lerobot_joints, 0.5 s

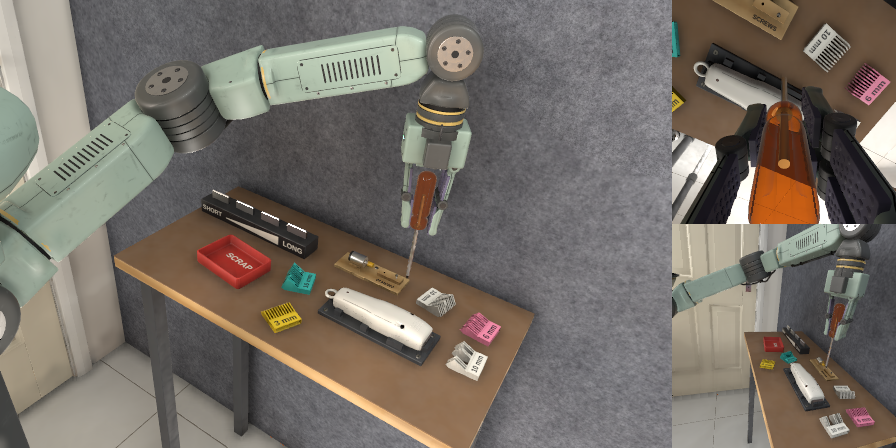R joints 22 116 85 60 69 106 -94, 565 -494 987, -2 0 -100, 13 -99 0, 25. Torso joints 542. Camera -137 -468 1406, 83 12 -55, 20 -98 9
{"j1.pos": 22.1, "j2.pos": 115.5, "j3.pos": 85.0, "j4.pos": 59.9, "j5.pos": 68.6, "j6.pos": 106.4, "j7.pos": -93.9, "grip.pos": 21, "t1.pos": 542.1}

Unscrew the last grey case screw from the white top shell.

{"j1.pos": 24.1, "j2.pos": 112.8, "j3.pos": 80.4, "j4.pos": 60.1, "j5.pos": 73.4, "j6.pos": 110.0, "j7.pos": -27.3, "grip.pos": 13, "t1.pos": 542.2}
